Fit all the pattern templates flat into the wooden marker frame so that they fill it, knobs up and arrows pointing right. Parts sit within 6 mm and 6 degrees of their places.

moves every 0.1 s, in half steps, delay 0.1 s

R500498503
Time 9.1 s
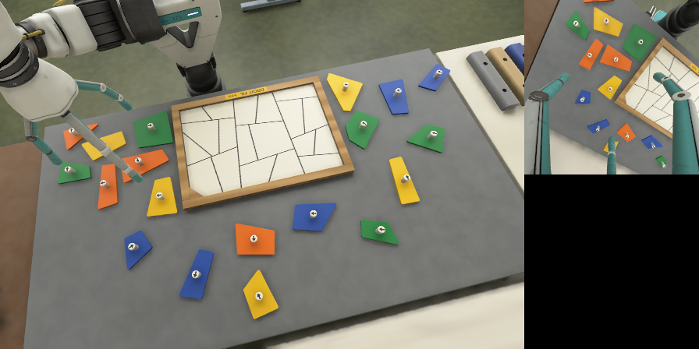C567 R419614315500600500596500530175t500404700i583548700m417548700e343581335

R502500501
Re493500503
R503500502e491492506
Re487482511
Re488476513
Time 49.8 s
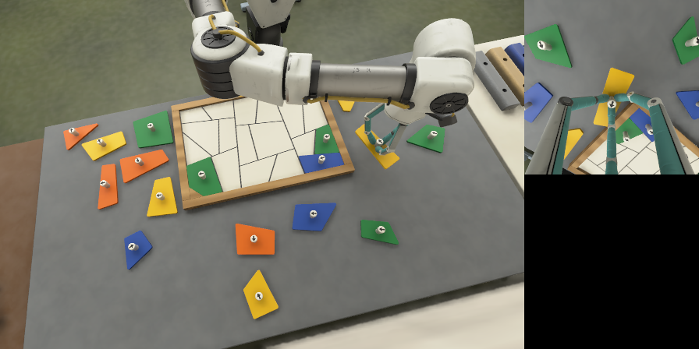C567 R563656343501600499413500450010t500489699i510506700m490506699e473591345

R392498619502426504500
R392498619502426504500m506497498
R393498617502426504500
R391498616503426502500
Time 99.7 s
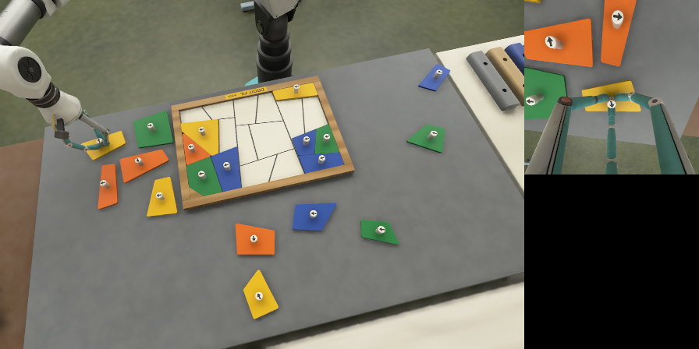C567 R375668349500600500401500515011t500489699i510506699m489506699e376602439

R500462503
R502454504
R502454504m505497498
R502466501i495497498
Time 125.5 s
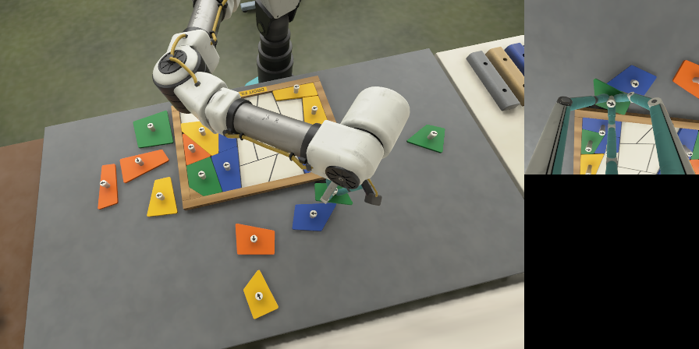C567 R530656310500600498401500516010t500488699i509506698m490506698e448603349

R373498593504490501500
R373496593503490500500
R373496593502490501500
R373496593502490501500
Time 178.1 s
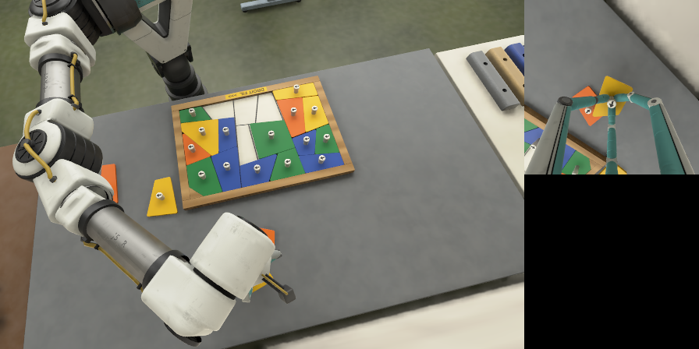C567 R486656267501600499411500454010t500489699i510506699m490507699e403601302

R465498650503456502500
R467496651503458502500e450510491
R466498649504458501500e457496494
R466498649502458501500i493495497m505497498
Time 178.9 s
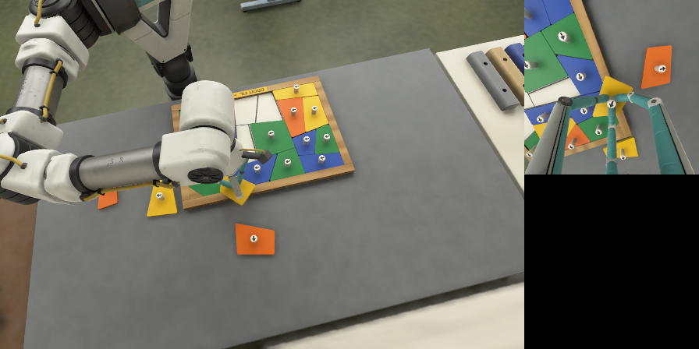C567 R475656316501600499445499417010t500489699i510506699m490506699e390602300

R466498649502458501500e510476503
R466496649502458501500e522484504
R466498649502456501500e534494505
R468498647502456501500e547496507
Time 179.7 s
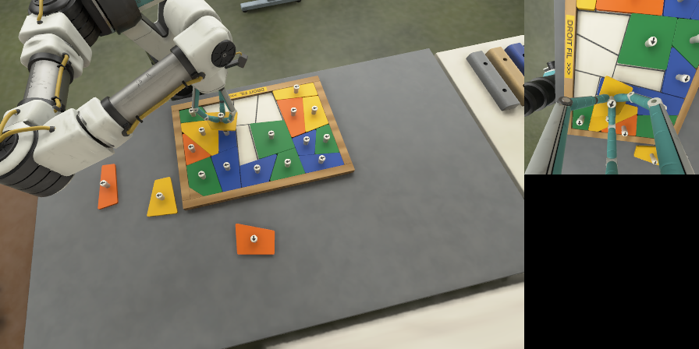C567 R463656366500600499492499400010t500489699i510506699m490506698e406597303

R484522570502480501500
R492532539
R497532518503496500500
R500522507
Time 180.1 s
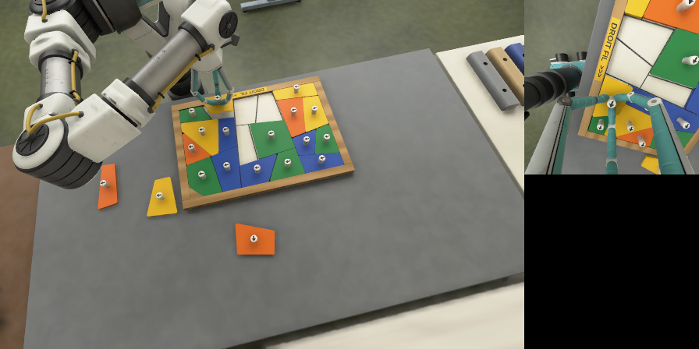C567 R461660377500600500503500400010t500489699i510506699m490506698e412599305

R500512503
hold
R500502503
hold
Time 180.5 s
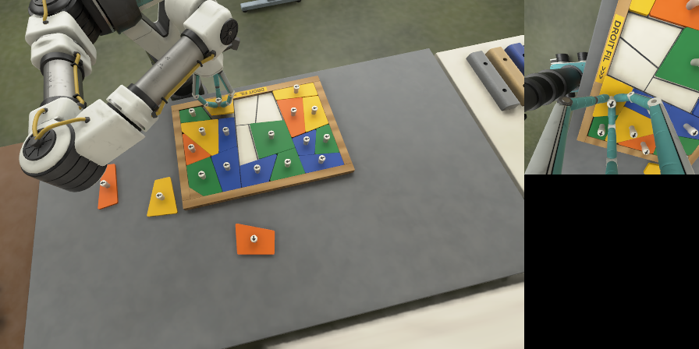C567 R461662377500600501503501400010t500489699i510506699m490506698e411600305

hold
hold
Rm504498499
hold
R499498502
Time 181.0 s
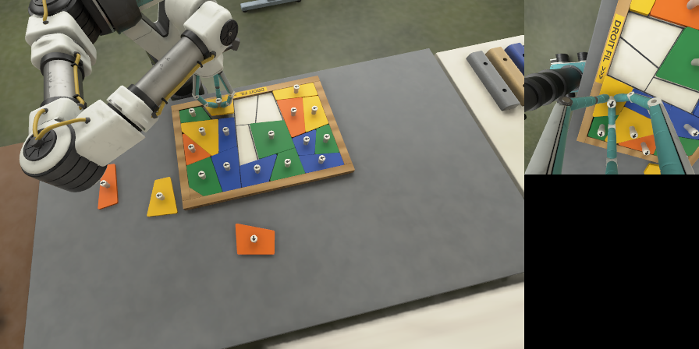C567 R461663377500600501503501400010t500489699i510506699m490507699e411601305

hold
hold
hold
hold
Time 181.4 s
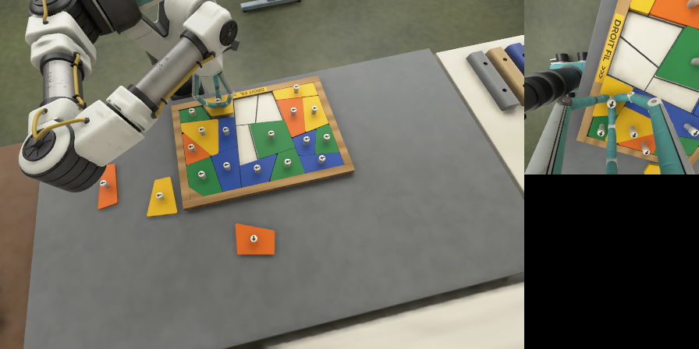C567 R460663377500600501503501400010t500489699i509506699m490507699e411601304

R503502500496498499500
R505506496494498498500
R505508496
R503506500
R500508503
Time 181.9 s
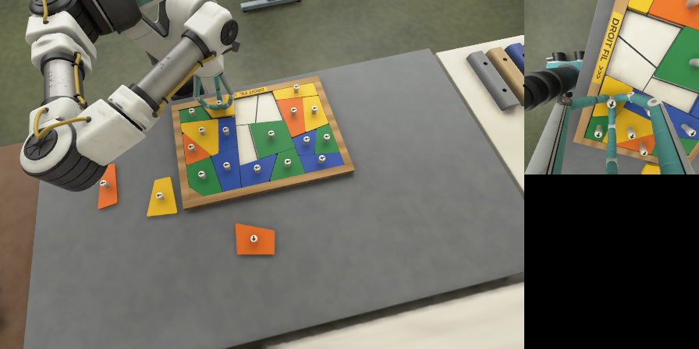C567 R461664376501600498504498400010t500489699i509506699m490507699e412600305

R500508503
R500510503
R499510502
R496508502
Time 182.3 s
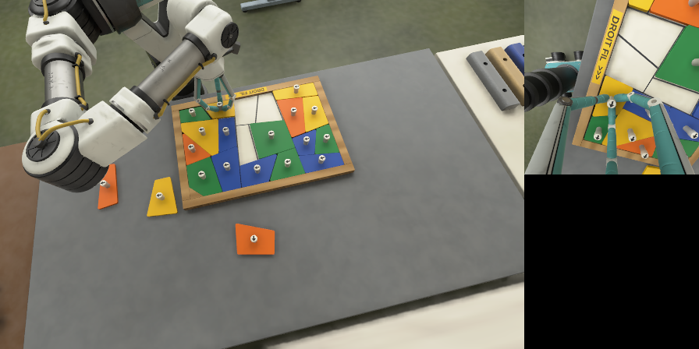C567 R461666376501600498504498400010t500489699i509506699m490507699e412602305

R493504500
R493500500
Rt500504499i495496498m504498499
R496500502t500501500i498499500m501500500
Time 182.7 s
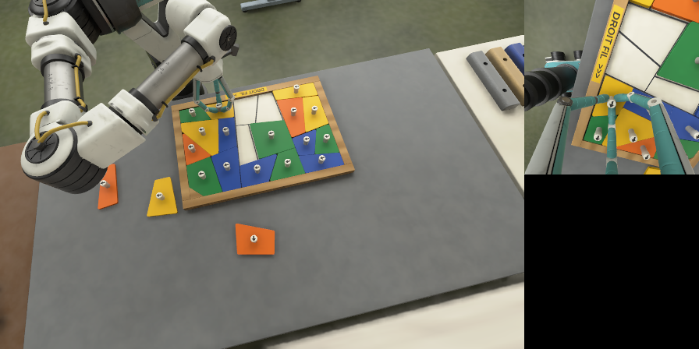C567 R460667376501600498504498400010t500489699i510506699m490506699e410602304

Rt500499500i500501500m499501500
Rt500499500i501501500m498501500
Rt500498500i501501500m498501500
R500500503t500498500i502501500m497501500
Rt500494500i506503500m495503500
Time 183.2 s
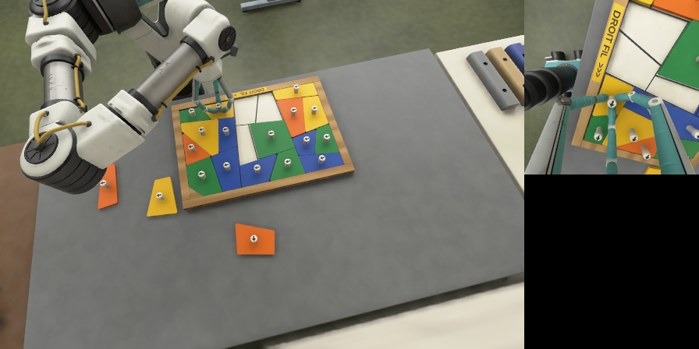C567 R460667376501600498504498400015t500486699i512507699m488508699e410602304

Rt500494500m495503500
hold
R500492503
R500476503t500499501m499500501
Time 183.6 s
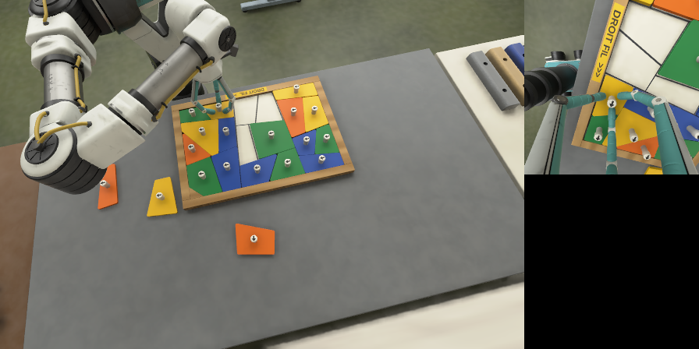C567 R460667376501600498504498400027t500480699i517510699m483511699e410602304

R502460501
R505448494
R509450477
R517464446500500500500
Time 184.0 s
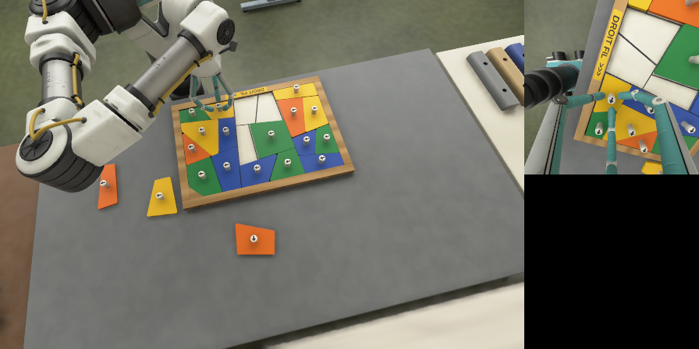C567 R460661375501600498504498400028t500479700i517510699m482511700e409598304

R526482413
R536494383
R540498363e426514483
R543496356e435510487
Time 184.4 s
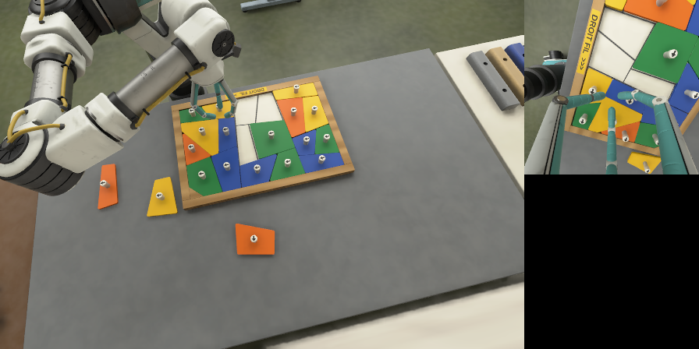C567 R465657360501600499504499400028t500479700i517510699m482511700e398600301

R542496353e449506492
R545496352500498500500e464504496
R545498352
R544498351
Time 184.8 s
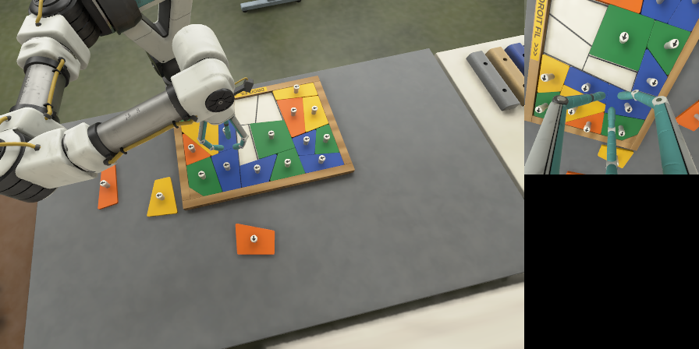C567 R472657334501600500505500400028t500479700i517510699m482511700e391601300

R542496353497500500500
R542496353
R546496355
R546498355
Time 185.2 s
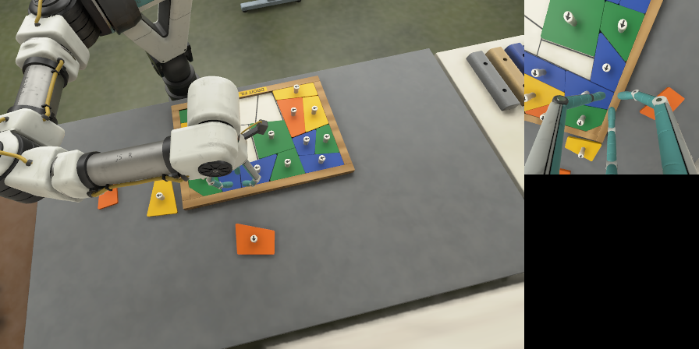C567 R479657308500600500505500400028t500479700i517510699m482511700e393601300

R543502363
R537512381
R527518408
R518520444
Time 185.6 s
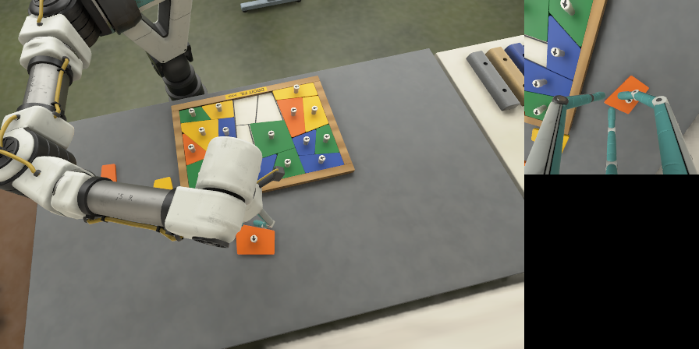C567 R486658285500600500505500400028t500479700i517510699m482511700e400601301

R510514473
hold
hold
R500498503500500500500
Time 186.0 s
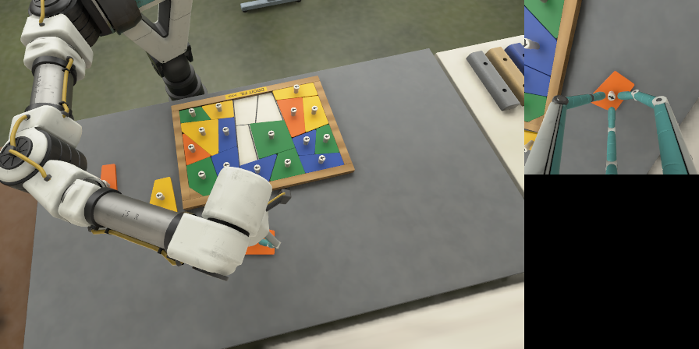C567 R487661279500600499505499400028t500479700i517510699m482511700e402601302

hold
hold
hold
R500514507
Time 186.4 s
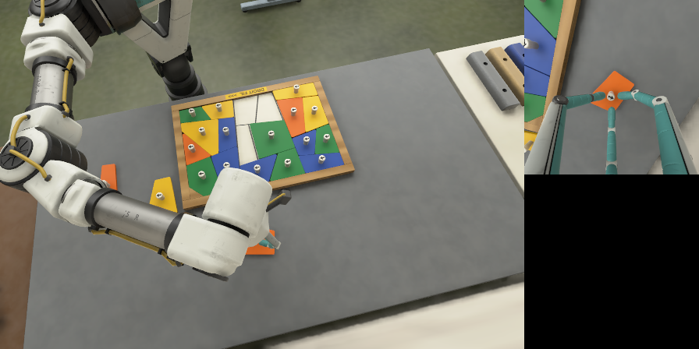C567 R487661279500600500505500400028t500479700i517510699m482511700e402601302

R499532509
R497542508
R498538503t500504500i498498500m503498500
R500524503t500506500i496497500m505497500
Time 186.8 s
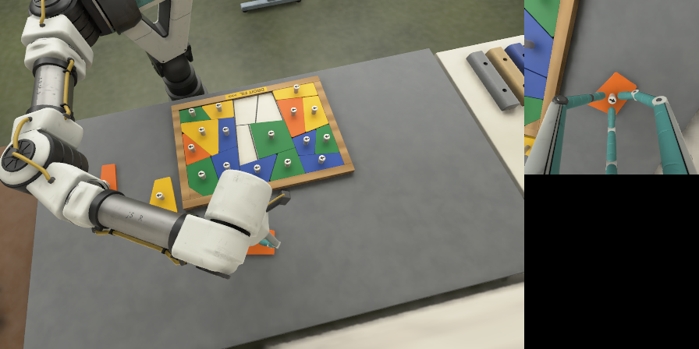C567 R487667280500600500505500400028t500480700i517510699m482510700e401604301

Rt500506500m505497500
Rt500506500i496498500m505497500
R499498504i496498500m504497500
R499494504t500504499i496498499m505497499
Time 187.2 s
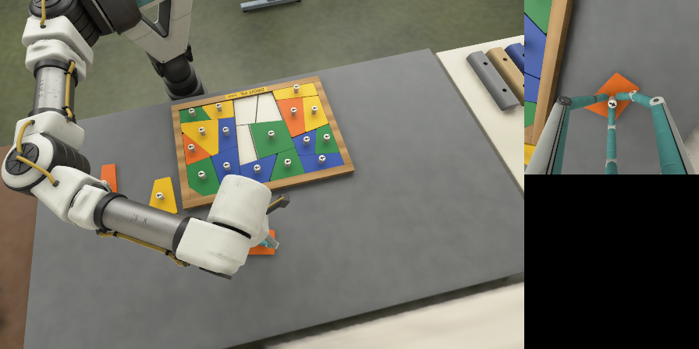C567 R487669280500600500505500400014t500488700i513507699m488507700e401605301

R500488503t500506497i492496497m509495496
R500474503t500501500i497499500m502499500
R500460503i497499500m501500499
R500454503t500502500i496498499m504498499
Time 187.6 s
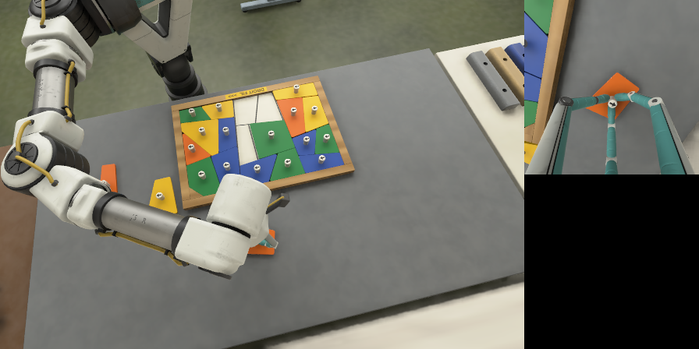C567 R487667280500600500505500400011t500489699i512507700m490506700e401604301

R500454503t500506498i493496497m509495497
R500466503t500504498i495497498m506497498
R500478503t500503498i497498498m505498498
R500488503t500502499m503498499
